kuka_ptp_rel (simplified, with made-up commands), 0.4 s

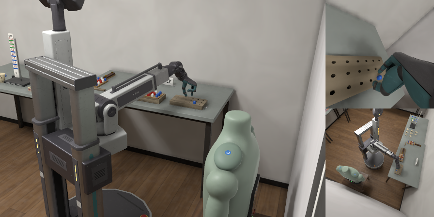R joints 1 100 97 -15 -67 25, 723 -46 867, -1 0 -100, 91 -42 -1, 11, tips 15 27 122, 15 68 123, 6 36 87, -9 31 79, -18 32 70. Torso joints 465. Base. Camera -931 -1347 1673, 67 62 -40, 69 -73 2

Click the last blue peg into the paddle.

PTP_REL {A1 2.93, A2 -2.93, A3 8.1, A4 1.45, A5 3.55, A6 -2.33}
GRIP(10.4)
